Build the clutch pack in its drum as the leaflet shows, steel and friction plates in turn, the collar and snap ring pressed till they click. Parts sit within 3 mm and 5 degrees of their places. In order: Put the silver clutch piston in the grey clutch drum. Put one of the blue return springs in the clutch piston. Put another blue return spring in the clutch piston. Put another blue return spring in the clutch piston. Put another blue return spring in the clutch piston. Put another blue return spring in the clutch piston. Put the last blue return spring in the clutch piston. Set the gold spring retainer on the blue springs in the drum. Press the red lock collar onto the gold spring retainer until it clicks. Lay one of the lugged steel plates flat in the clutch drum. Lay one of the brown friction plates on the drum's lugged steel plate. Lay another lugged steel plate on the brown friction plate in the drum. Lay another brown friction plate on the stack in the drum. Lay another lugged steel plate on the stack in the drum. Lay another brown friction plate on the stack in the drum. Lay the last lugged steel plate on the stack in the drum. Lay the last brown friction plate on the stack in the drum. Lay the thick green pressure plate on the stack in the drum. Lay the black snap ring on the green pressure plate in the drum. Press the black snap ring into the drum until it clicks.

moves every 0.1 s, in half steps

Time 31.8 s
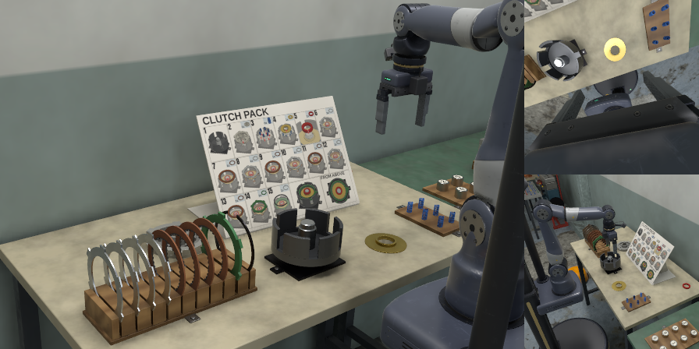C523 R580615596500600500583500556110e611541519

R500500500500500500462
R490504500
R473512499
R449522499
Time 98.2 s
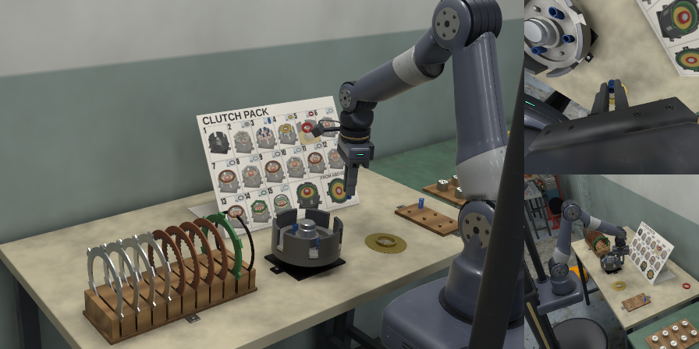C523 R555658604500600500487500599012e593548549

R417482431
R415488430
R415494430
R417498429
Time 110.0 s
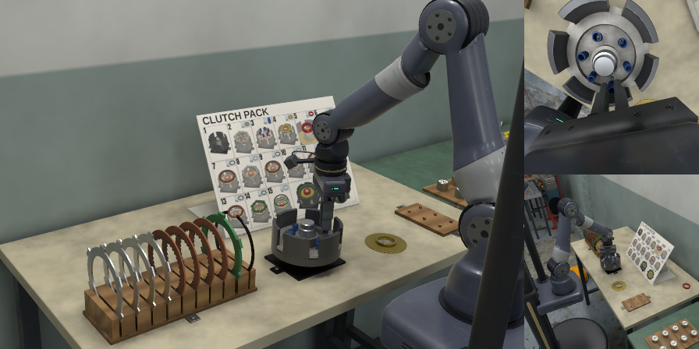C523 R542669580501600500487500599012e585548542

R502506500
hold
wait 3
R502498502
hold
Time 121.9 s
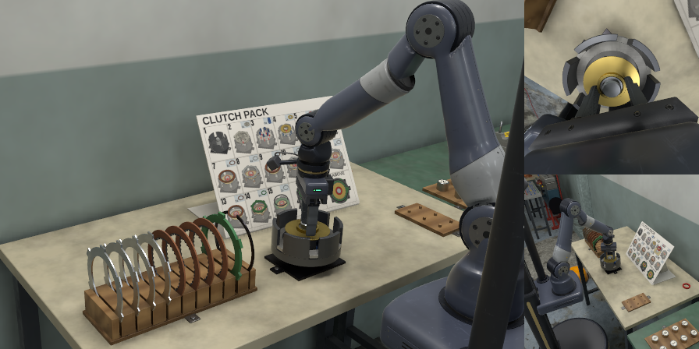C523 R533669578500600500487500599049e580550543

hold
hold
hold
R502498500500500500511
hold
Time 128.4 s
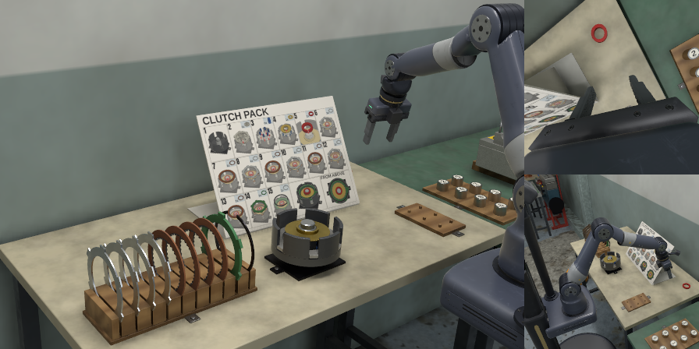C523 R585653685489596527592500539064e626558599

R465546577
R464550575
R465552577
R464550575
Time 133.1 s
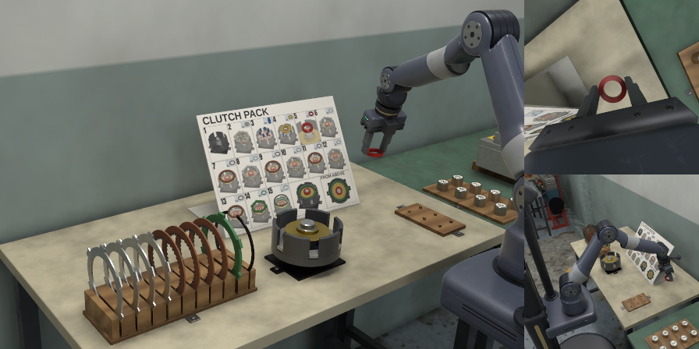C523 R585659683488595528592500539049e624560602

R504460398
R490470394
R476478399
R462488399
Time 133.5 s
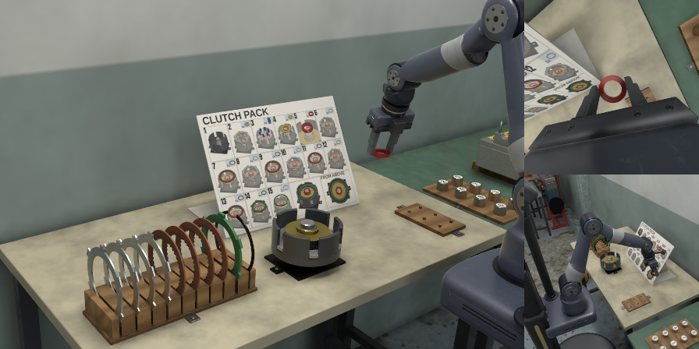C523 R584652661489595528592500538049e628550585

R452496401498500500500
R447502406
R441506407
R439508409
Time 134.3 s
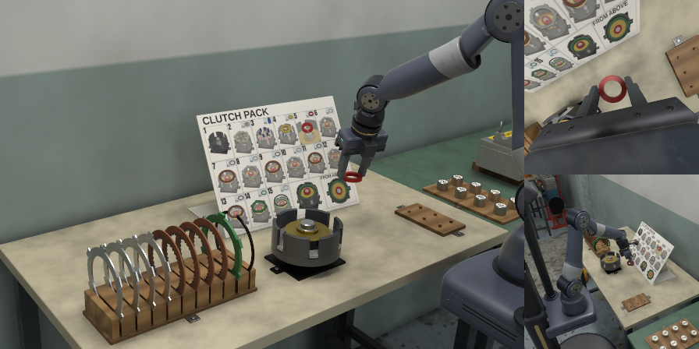C523 R559655621489595528592499538049e622547569

R441508409
R441508409
R442508411
R440506411
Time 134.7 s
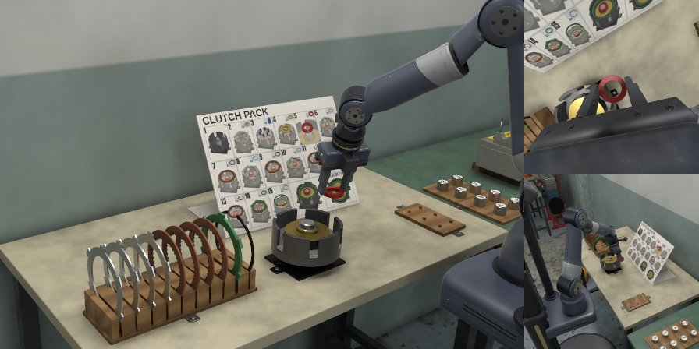C523 R546657601489595528592499538049e615548563

R442508411
R444508412
R449508420
R466514445498500502500
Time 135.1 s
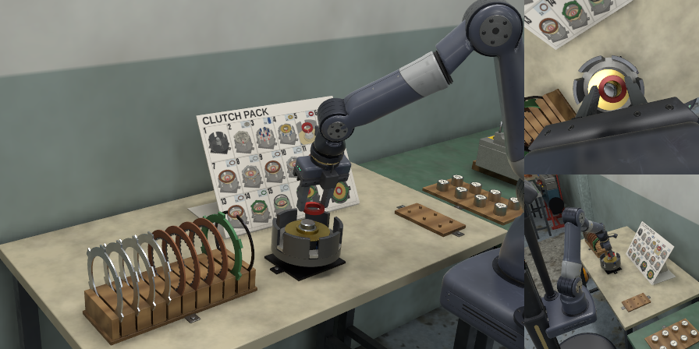C523 R534658582489595528592499538049e607551557

R483522474
R497516492
hold
hold
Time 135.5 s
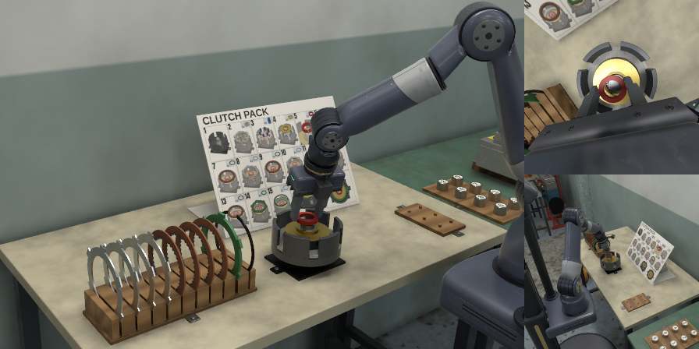C523 R531662579489596527592500538049e604553556

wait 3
R502498502
R503498504
hold
hold
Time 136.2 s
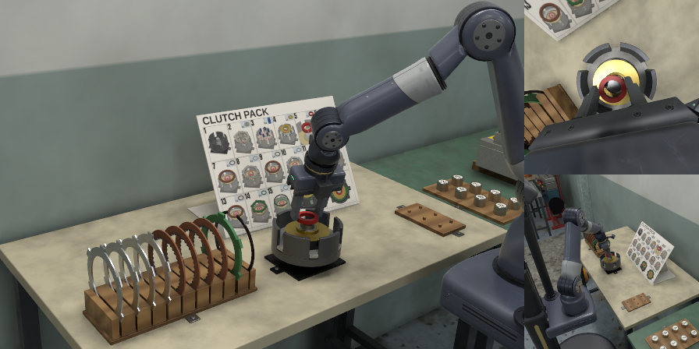C523 R531662579488596527592500538049e604553556

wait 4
R505500505
R508500509498500498500
R507500507
hold
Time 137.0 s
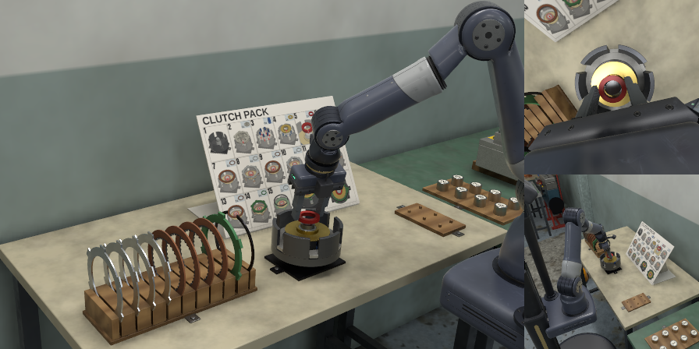C523 R532662580489596526592500538049e604553557

hold
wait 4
R500500500
R500504500
R502506500
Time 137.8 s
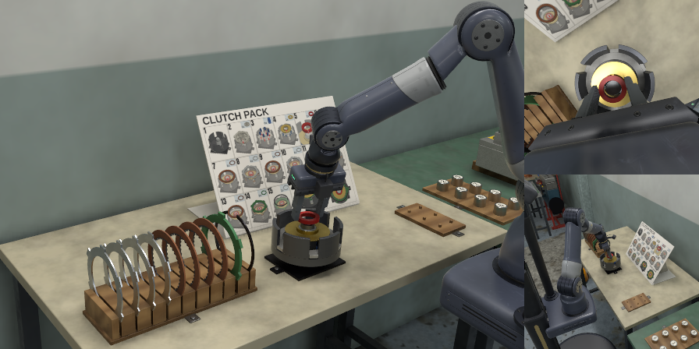C523 R532662580489596526592500538049e604553557

R502508502
R502508502
R502508500
R502508500
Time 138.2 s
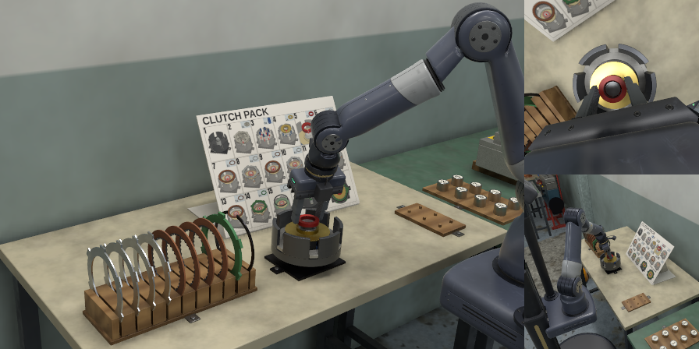C523 R532664580489596526592500538049e603554557

R502510500
R502510502
R502508500
R502508500
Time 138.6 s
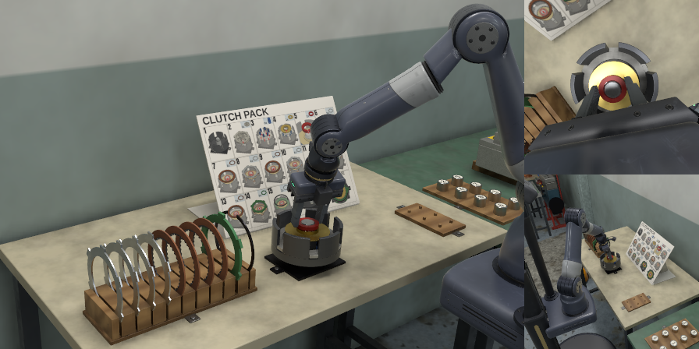C523 R532666580489596526592500538049e602554557

R502514500
R502518500
R502522500
R500500500500500500500
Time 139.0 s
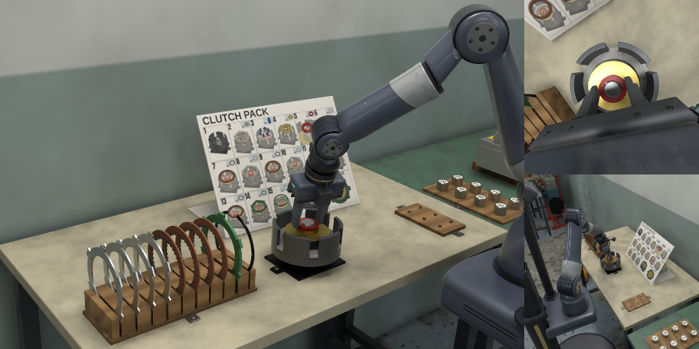C523 R532666580489596527592500538049e601554557

R500498502
hold
hold
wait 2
R502494500498500500500
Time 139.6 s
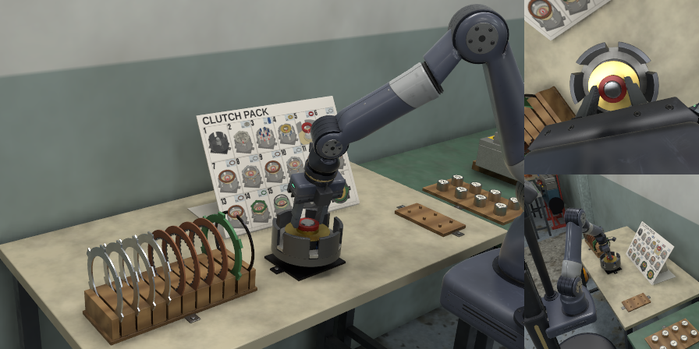C523 R532666580489596527592500538049e601554557

R502492500
hold
R502492502500500500500
hold
hold
R502498500
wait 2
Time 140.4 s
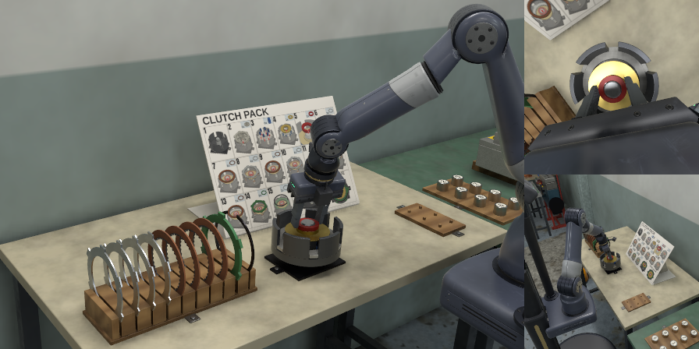C523 R532666580489596526592500538049e601554557

hold
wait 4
R502498500500500500512
hold
hold
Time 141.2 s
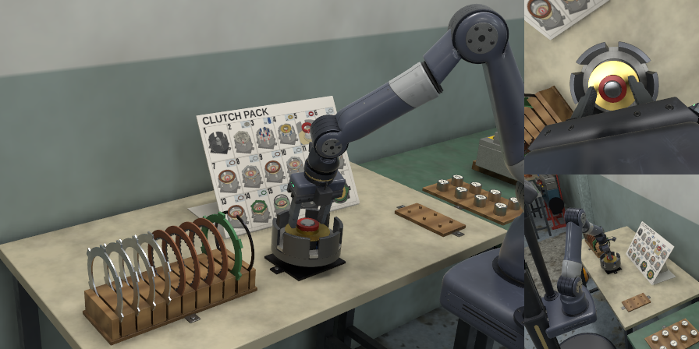C523 R532666580489596526592500538061e601554557

hold
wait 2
R502482502
R503460504
R505434515
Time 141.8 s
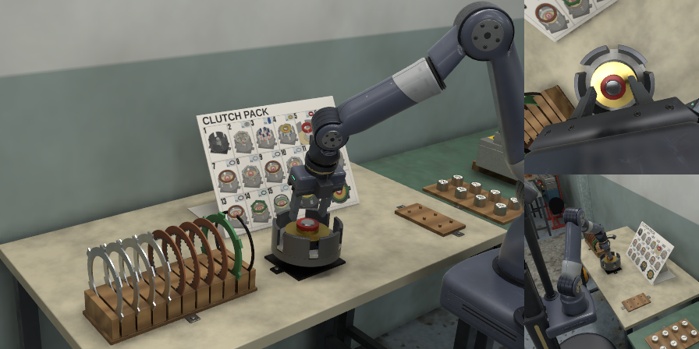C523 R532661580489596526592500538061e604553557

R507420531502498502500
R511422551509492505500
R512436569518486509500
R515448585520484513500
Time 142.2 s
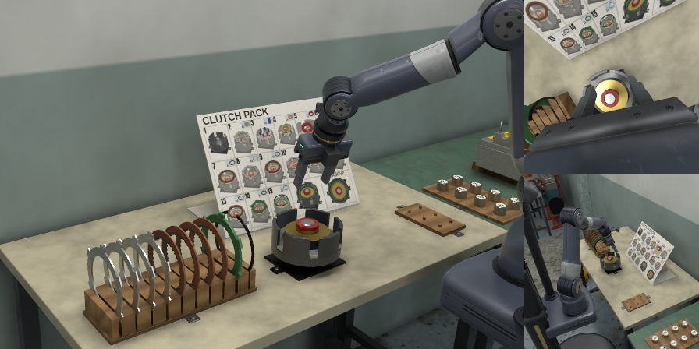C523 R534646593482593533589501545061e614548558

R517452595520484513500
R518452600520484513500
R519454598520486511500
R518454594520486511500
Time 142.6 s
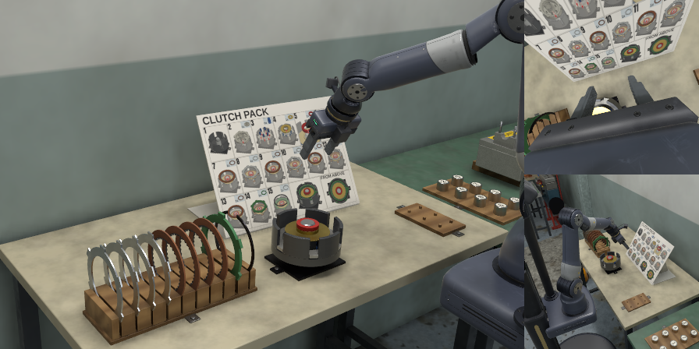C523 R538636614470585543583501555061e623545561

R515458589520486511500
R513468565516490509500
R509478541509494507500
R505490519
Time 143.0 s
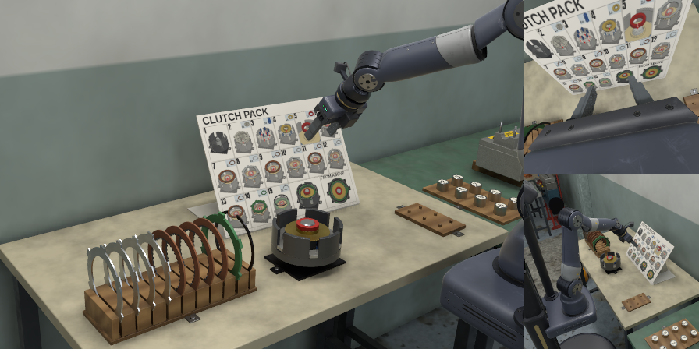C523 R540630626462579548579500561061e627544562

R501496506
R502498500502500500500
R502498500
hold
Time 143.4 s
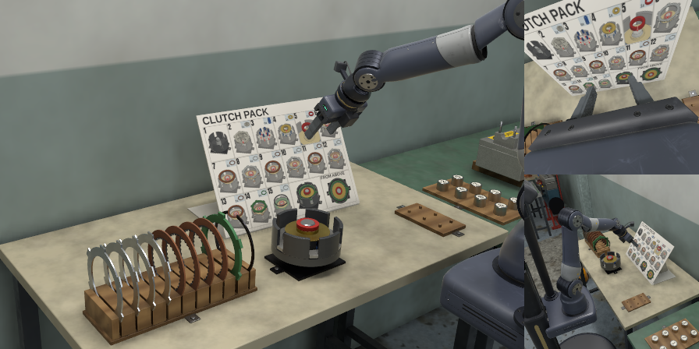C523 R540630626462579549579500561061e628544563

R502500500500500500460
R502500500500500500460
R502498500500500500460
R502496502500500500464
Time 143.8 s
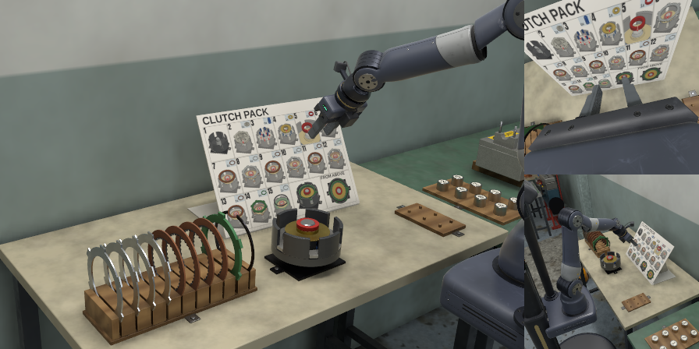C523 R540630626462579549579500561035e627544563

hold
hold
R502500500
hold
hold
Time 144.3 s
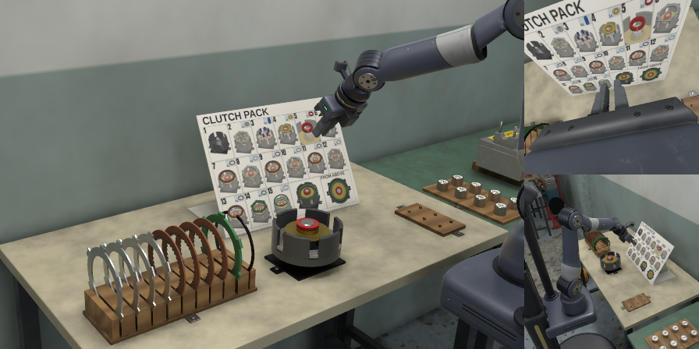C523 R540630627462579549579500561012e628544563

hold
B500502500
B498506500
B497513500
B495520500
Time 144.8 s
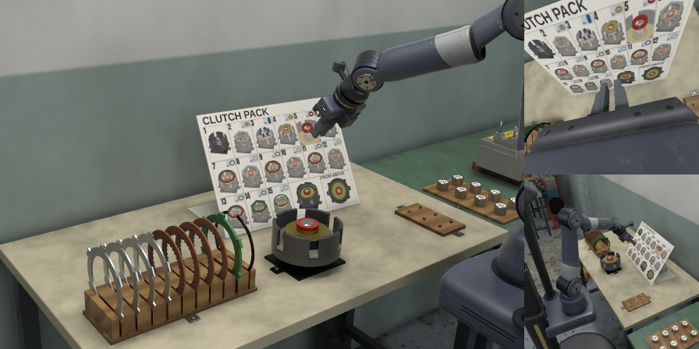C523 R538629625462579549579500561012e626544560

B494527500
B492533500
B490539500
B489545500
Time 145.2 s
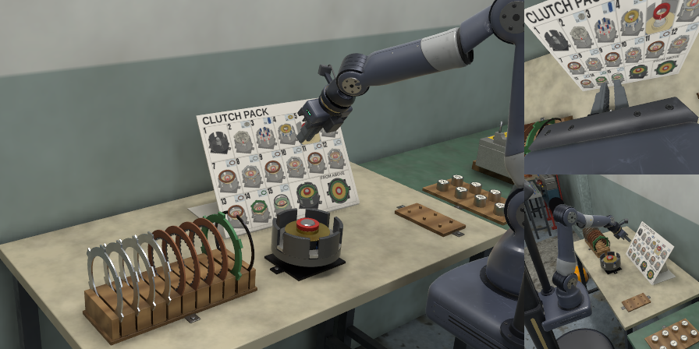C523 R528630614462579549579500561012e616544550

B488550500
B487555500
B485559500
B484562500
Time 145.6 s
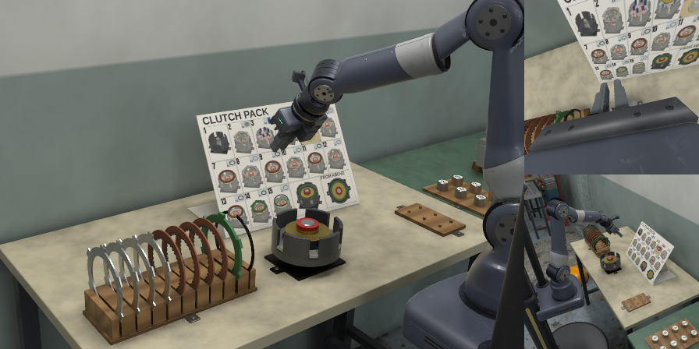C523 R512630596462579549579500561012e600544532

B484566501
B484567501
B483569500
B483570500
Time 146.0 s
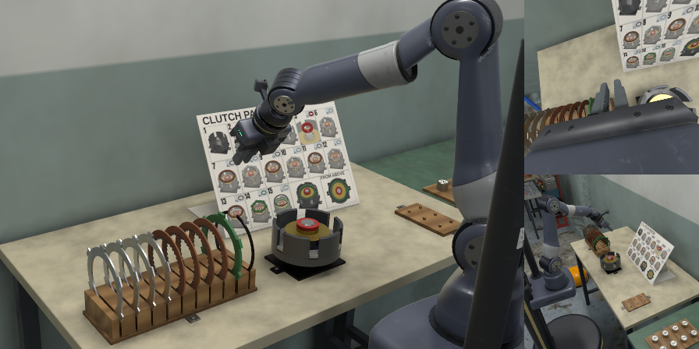C523 R491630574462579549579500561012e580544510

R502498500 B483571500
B483571500
B483569500
B483568500
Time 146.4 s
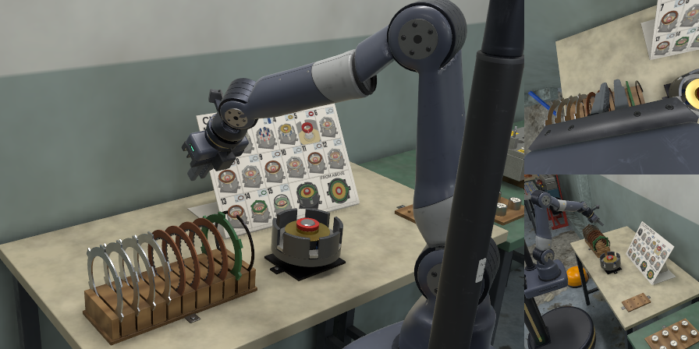C523 R470629550462579549579500561012e558544487

B484564500
B485561500
B486557501
B487554501
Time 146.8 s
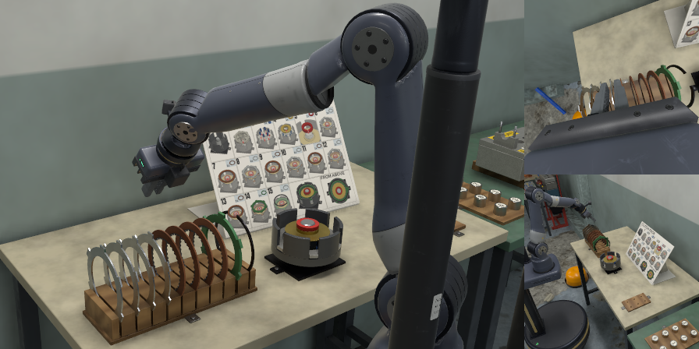C523 R452629530462579549579500561012e540544466

B488548500
B490542500
B491537500
B493531500
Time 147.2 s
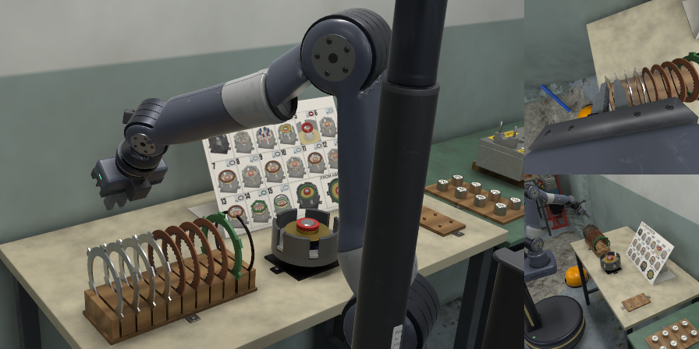C523 R438629515462579549579500561012e527544452

B494524500
B496518500
B497511500
hold
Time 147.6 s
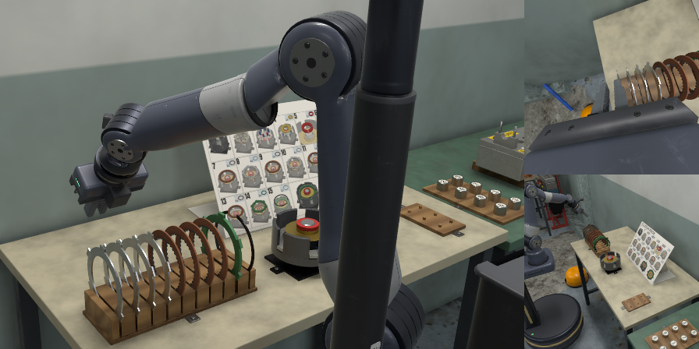C523 R432629509462579549579499561012e521544445

hold
hold
hold
hold
